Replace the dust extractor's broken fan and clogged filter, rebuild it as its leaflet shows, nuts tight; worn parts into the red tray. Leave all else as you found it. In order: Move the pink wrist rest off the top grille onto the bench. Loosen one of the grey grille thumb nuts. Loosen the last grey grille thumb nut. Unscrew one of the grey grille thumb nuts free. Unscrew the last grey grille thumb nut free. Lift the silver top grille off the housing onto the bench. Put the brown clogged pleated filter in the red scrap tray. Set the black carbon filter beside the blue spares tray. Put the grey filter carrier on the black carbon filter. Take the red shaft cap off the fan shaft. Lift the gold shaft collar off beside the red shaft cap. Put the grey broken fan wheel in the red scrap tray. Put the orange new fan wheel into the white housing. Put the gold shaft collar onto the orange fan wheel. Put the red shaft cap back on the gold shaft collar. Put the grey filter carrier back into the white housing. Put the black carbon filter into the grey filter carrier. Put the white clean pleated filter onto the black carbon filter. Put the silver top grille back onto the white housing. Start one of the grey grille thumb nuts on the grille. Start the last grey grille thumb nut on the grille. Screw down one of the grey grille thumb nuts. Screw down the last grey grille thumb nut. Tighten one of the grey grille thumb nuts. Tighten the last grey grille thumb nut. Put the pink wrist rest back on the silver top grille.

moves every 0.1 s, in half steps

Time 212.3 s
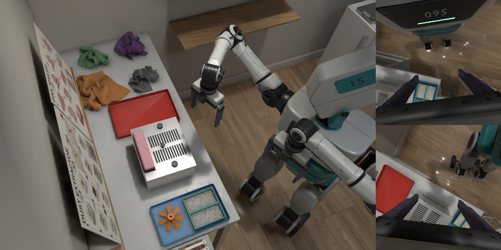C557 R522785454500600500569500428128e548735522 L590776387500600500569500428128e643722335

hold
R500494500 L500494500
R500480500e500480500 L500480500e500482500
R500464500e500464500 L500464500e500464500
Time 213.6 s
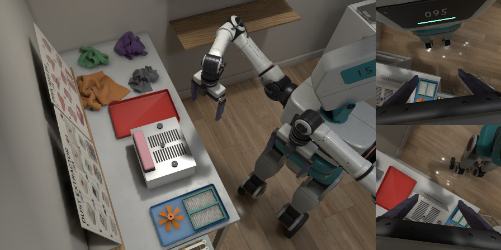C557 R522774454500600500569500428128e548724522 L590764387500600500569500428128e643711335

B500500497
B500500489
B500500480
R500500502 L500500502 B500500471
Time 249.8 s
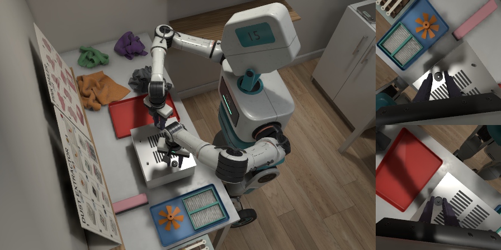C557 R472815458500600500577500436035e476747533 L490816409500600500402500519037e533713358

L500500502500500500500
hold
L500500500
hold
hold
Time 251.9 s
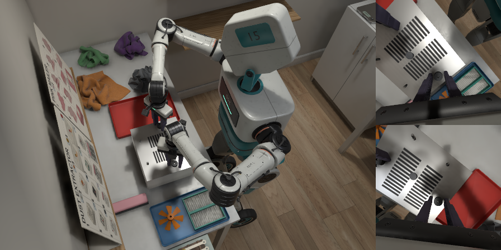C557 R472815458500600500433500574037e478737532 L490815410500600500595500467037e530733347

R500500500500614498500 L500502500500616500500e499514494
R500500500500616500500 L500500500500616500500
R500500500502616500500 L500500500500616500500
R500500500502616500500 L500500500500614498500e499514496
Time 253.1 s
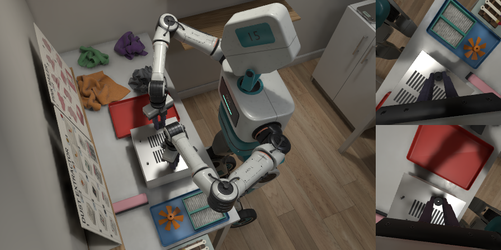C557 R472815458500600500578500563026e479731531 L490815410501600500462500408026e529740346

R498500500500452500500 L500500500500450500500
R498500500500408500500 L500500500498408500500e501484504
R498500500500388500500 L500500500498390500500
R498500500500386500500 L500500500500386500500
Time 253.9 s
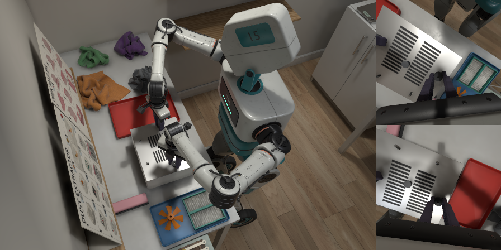C557 R472815458500600500437500578025e478737532 L490815410500600501593500462026e530734347

R500500500498386500500 L500500498498384500500
R500502500498386500500e499510504 L500500498498386500500e501480508
R500502502498386500500 L500500498500386500500
R500502502498384500500 L500500498500386498500e503478510
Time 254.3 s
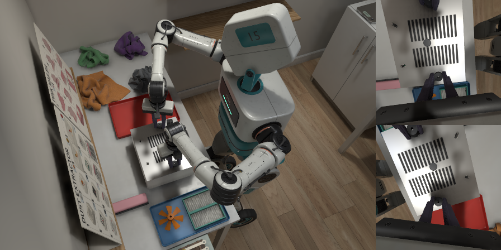C557 R472815458500600500400500500025e477740532 L490815410500600501588500548026e530730348

R500500502500384500500 L500500498498386498500
R498500502500386500500 L500500498498386500500
R498502502498386500500 L500500498498386500500
R498500502498386500500e499506504 L500500498500386500500e504474515
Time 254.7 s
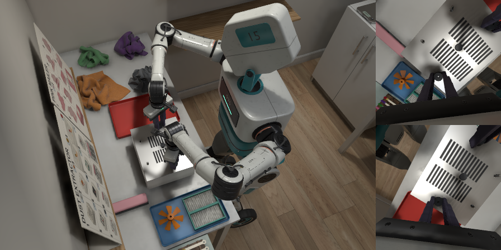C557 R472815458500600500437500423025e476743533 L490815410500600500519500598026e531726350

R498500502500386500500 L500498500500386500500
R498500500500386502500 L500498500498386500500
R498498500500386502500 L500496500498384498500
R496498499500386502500e500504500 L500496500500386500500e505468519
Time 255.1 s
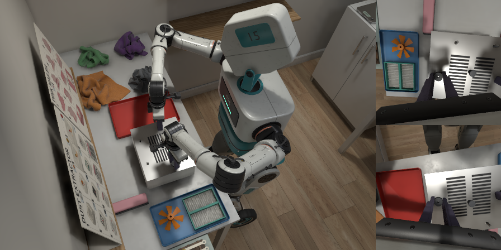C557 R472815458500600500520500402025e476745533 L490815410500600500436500577026e532720353

R498498500498386500500 L500494500500386500500
R498496500498386500500 L500498500500386500500
R498498500500386502500 L500500500500386500500
R498500498500394502500 L500500500500394500500e506468529
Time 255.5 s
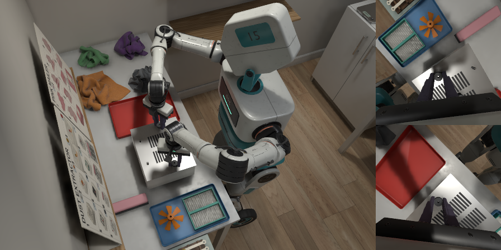C557 R472815458500600500588500452025e476747533 L490815409500600500400500500026e533713358

R498500498500436502500 L500500500500436500500
R498500500500478500500 L500498500500478500500
hold
hold
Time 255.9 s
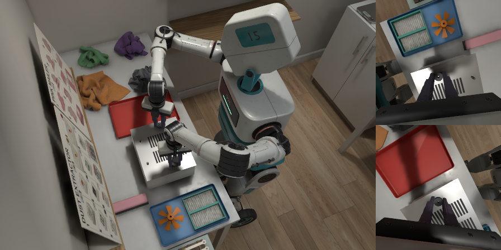C557 R472815458501600501595499470025e476748533 L490814409500600500402500480026e534710361

R500482498 L500484500
R498468498 L496468499
R487472494e502480498 L487472494
R477486491 L477486491
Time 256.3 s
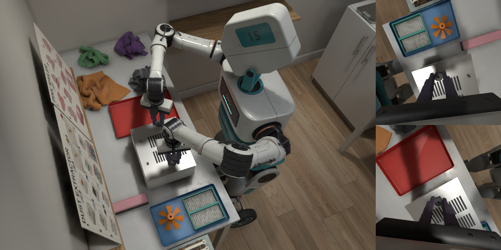C557 R470809457500600500595500470025e476745532 L488809409500600500402500481026e536709360

R469496488 L469496488
R467502487 L465502487
R469510490 L469510490
R473518490 L475520491
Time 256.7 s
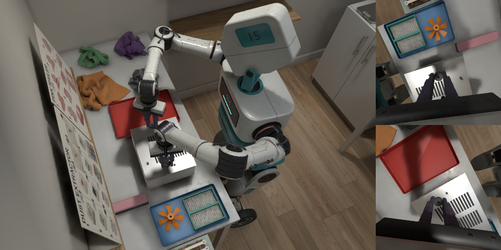C557 R463811455501600500595499470025e475746529 L481811406500600500402500481026e533712360

R485524494 L483524494
R494526497 L492524497
R498520500498500502500 L498520500
R500514500 L500516500
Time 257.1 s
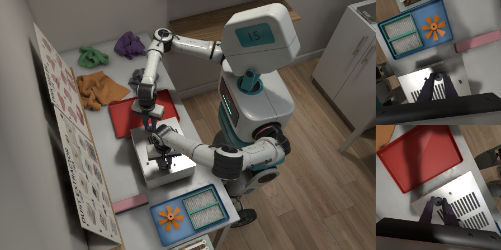C557 R461815454500600500595500470025e475748528 L480816406500600500402500481026e530714361

R500508500
hold
hold
R500502500500500500518 L500500500500500498517
hold
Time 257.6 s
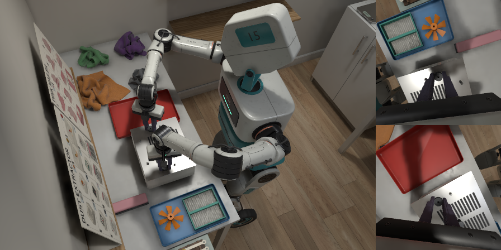C557 R461816454500600500595500470025e475749528 L480816406500600500402500481026e530715361

hold
hold
hold
R500500500
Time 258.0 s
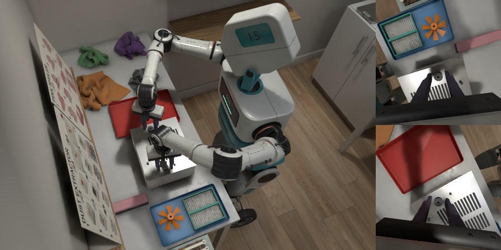C557 R461816454500600500595500470043e475749528 L480816406501600500402501481043e530715361

R500488500 L500488500
R500468500 L498470500
R505458493496514501500 L504460486500500502496
R513462478487538506500 L515462464
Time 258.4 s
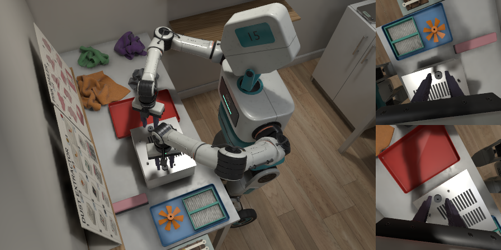C557 R462809453499600497592500462043e475746529 L480810403500600500402500481043e532713360

R526474457480558511500 L525472439500500500492e546502448
R539488439475572517500 L532488418e551534420
R546496430477574521497 L535500406500500498492e556548415
R546498432481572522500 L535502404e561552422
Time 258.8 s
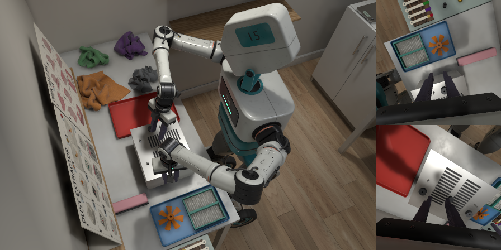C557 R471807439479597486560501420043e475742526 L487807385500600501402500481032e544718344

R538498447485560518500 L529500421e554540443
R525500463490544515500 L522502444e539528465
R513498480493526509500 L513500467e523516481
R507500493497510504500 L504500486e507510491
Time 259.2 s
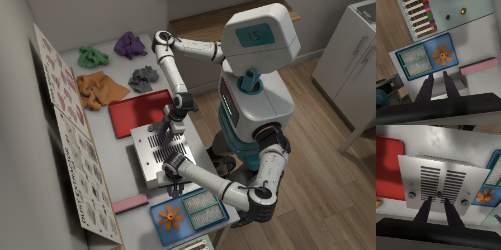C557 R476806432465593487534500406040e476738512 L491807374500600501402500481032e554725334

Le500502498
hold
hold
hold
hold
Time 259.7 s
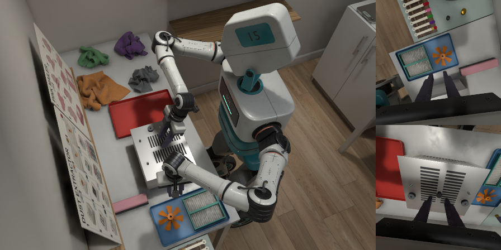C557 R476807432465593487534500406040e476738512 L491807374500600500402500481032e554726334

R498518498500500498500
R498536498
R500538498
R500530498
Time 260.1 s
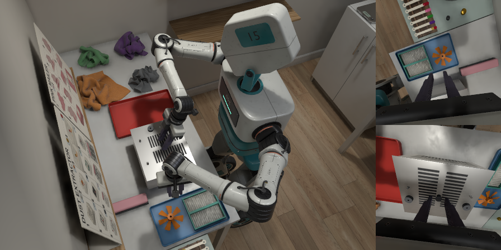C557 R476812432466593487534500406040e475741511 L491807374500600500402500481032e554725334

R500518500
hold
hold
R500500500500500500460
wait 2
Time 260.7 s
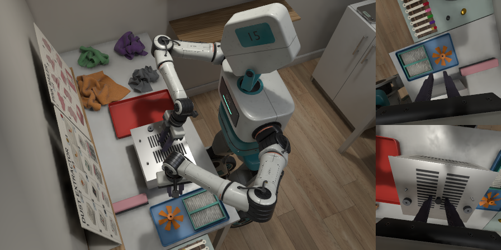C557 R476815432466593487534500406040e475742511 L491807374500600500402500481032e554725334

hold
hold
hold
hold
hold
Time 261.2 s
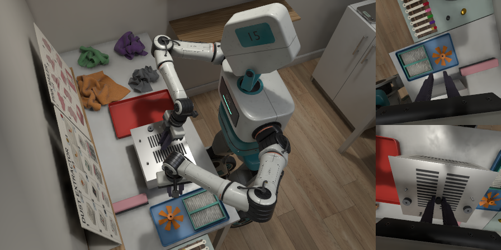C557 R476815432466593487534500406021e475742511 L491807374500600500402500481032e554725334

R500480500
R500460500
R500452500
R502458500
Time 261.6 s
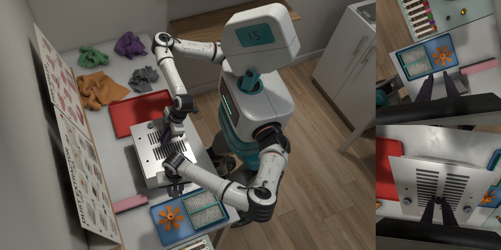C557 R476807432466593488534500406021e475739511 L491807374500600500402500481032e554726334

R500472500
hold
hold
hold
R483490494
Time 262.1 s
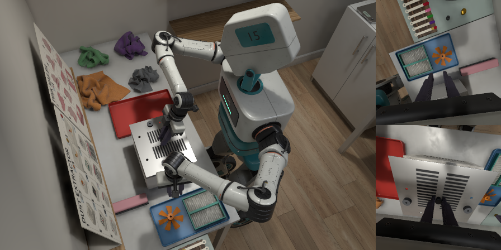C557 R476805432466593488534500406021e476738512 L491807374500600500402500481032e554725334

R461482487
R436484479
R415494474
R403498473
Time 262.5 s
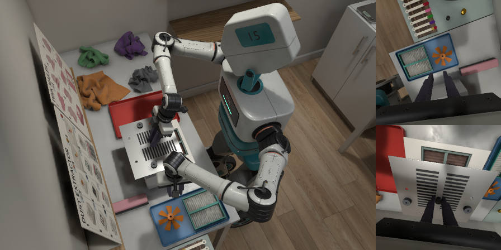C557 R462803428467593488535500406021e476739510 L491807374500600500402500481032e554725334

R401498470
R401498468
R401498468 L502500500
R401498470497502504500
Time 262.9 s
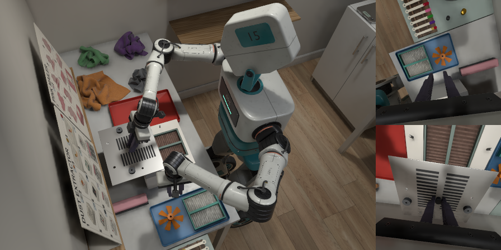C557 R440803421467594488534500406021e476742503 L491807374500600500402500481032e554725334

R401500470
R411512472
R425528476
R456556486
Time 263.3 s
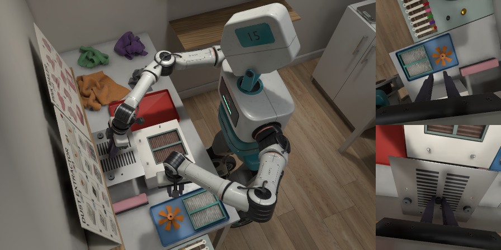C557 R420807415467593488534500406021e478747490 L491807374500600500402500481032e554725334

R487580494
R500592498
R502592500
R502590500
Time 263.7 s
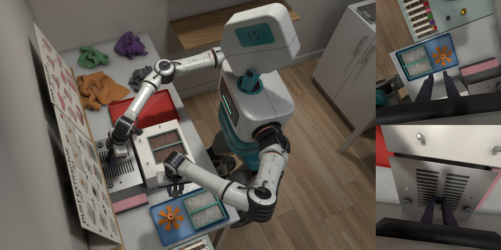C557 R418827415465593487534500406021e478757489 L491807374500600500402500481032e554725334

R502586498
R502568498
R502548500
R500530500
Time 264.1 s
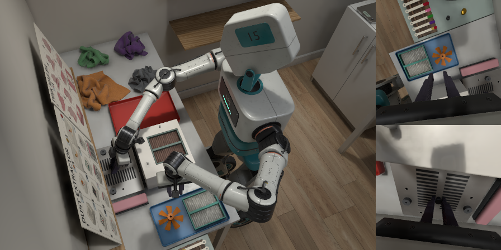C557 R419843415466593487534500406021e479766487 L491807374500600500402500481032e554726334

R500518500
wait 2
R502502500
hold
R500498500
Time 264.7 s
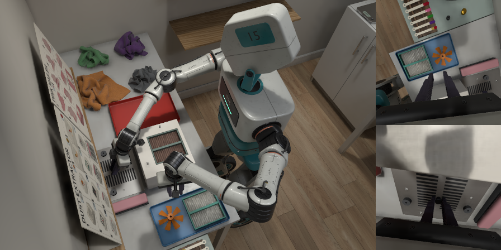C557 R418845414465593487534500406021e479767486 L492807374500600500402500481032e554726334

hold
hold
hold
R500500500500500500519
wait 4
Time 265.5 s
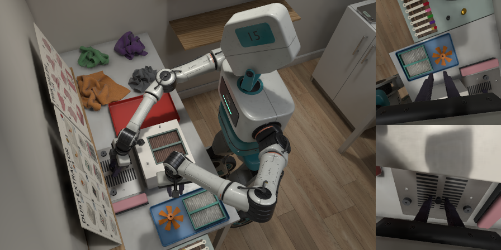C557 R418845414465593487534500406040e479767486 L492807374500600500402500481032e554726334

hold
R500498500 L500500500500502500500
R500486500 L500498500500518500500
R500468502 L500494500500538500500
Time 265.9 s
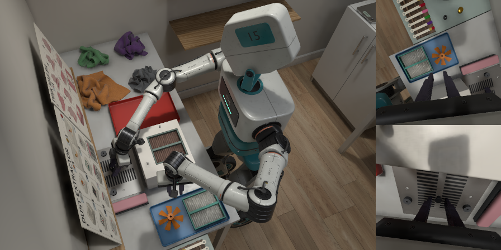C557 R419843415465593487534500406040e479766487 L492807374500600500400500491032e554726334

R500446502 L500490500500562500500
R500430500500500500497 L502488500500580500500
R500416500 L502490500500590500500
R502404500 L504492501500594500500e503506496
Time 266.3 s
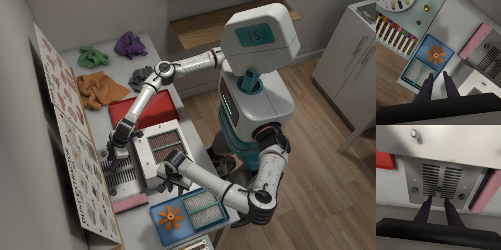C557 R418826415465593487534500406037e478758489 L492805374501600500414501551032e554728333

R508400503500500498500 L506490503502594500500e505504497
R519404507503500496500 L506490503502594500500e507506495
R548432515503500492500 L508494503500594500500
R583470526506500485497 L508496503500594502500
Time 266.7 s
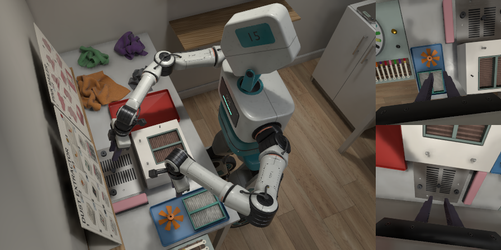C557 R427808417469594489534500406034e477748493 L493803374500600500470500595032e555729332

R600492534507500481500 L510496503500594500500
R605500533507500481500 L512496504500594500500e505506495
R607502533507500481500 L511498506500594500500e507504495
R607504533507500481500 L513500506500594500500e505510495
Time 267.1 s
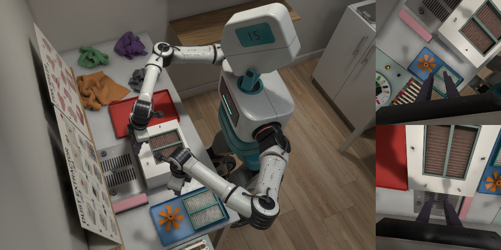C557 R450808424482598493534499406034e475744502 L496802376500600500541500591032e556731331

R607504533509500481500 L514500504500594500500e505512495
R607502533509500481496 L514500504500594500500e505510495
R605502533507500481500 L513500506500594498500e505508495
R599504532507500481500 L513500506500594498500e505510495
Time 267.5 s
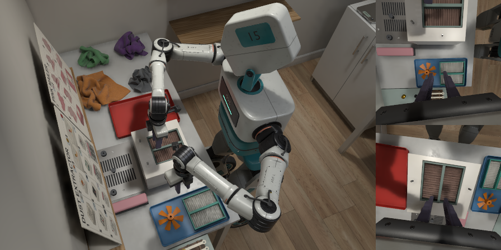C557 R473808432494600498534500406030e475744508 L499802377500600500592500540032e557734329

R574516522506500485500 L513500506500594500500e507510495
R541528512503500490500 L514500504502594500500e507510495
R518524504 L514500504500594498500e503508496
R506510501 L511502506500594500500e503510496
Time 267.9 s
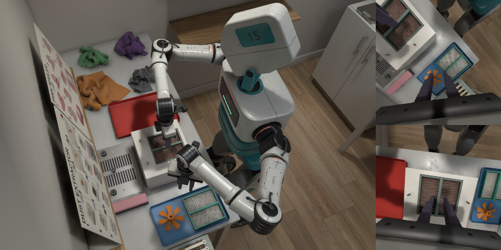C557 R481812434500600500534500406030e474746509 L502802378500600500595500469032e558736328

L511504506500594500500e505508497
L512504504500594500500e505508497
L510504503500590500500e503510496
L508506503500584498500e498508498
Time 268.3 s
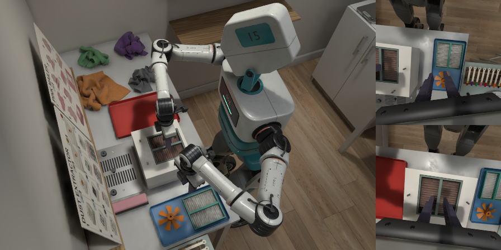C557 R481812434500600500534500406030e474746509 L504803378500600500552500414032e559738327

L508514503500558498500
L510526503500524500500
L508522503500506500500
hold
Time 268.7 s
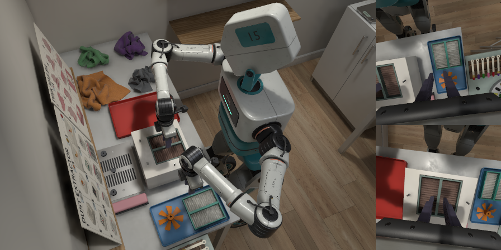C557 R481812434500600500534500406030e474746509 L506807379500600500534500406032e560740327

hold
R500518500
R500536498
R500538500
